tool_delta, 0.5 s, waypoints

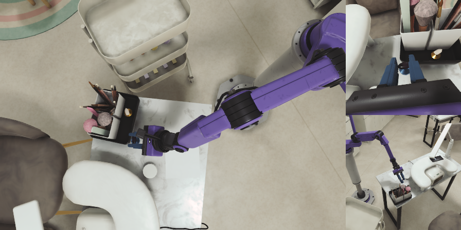R -154 888 34, -76 64 5, 6 0 100, 27. Camera 999, -2 99 14, 100 2 0

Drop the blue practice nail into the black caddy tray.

R525542526491500508474
